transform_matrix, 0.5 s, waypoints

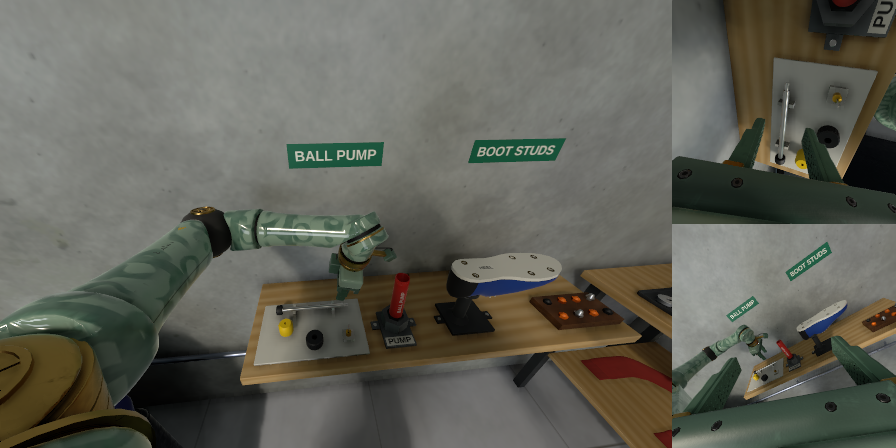R 320 -338 397, 69 72 -10, 65 -67 -35, 110. L 513 276 133, 11 30 -95, -82 -51 -26, 46. Head 35 31. Camera 172 52 561, 70 49 -51, 58 -82 0
right matrix: 0.316 0.652 0.689 0.320 -0.174 -0.674 0.718 -0.338 0.933 -0.347 -0.099 0.397; gripper: 0.110
left matrix: 0.566 -0.817 0.112 0.513 -0.803 -0.515 0.302 0.276 -0.189 -0.260 -0.947 0.133; gripper: 0.046
head: 0.614 0.539

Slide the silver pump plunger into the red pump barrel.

right matrix: 0.315 0.652 0.689 0.319 -0.174 -0.674 0.718 -0.338 0.933 -0.347 -0.099 0.397
left matrix: 0.697 -0.709 0.108 0.536 -0.688 -0.619 0.379 0.283 -0.202 -0.338 -0.919 0.091
